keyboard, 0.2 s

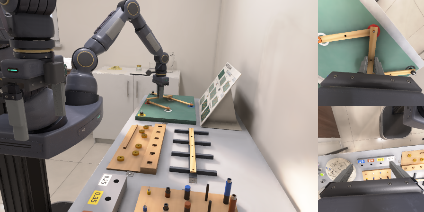R -218 174 414, 0 100 0, 14 0 99, 110. L 19 371 1322, 0 100 0, -53 0 85, 17. Base. Camera 430, 1 31 95, 100 -4 0

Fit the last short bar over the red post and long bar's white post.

L> f4 x17
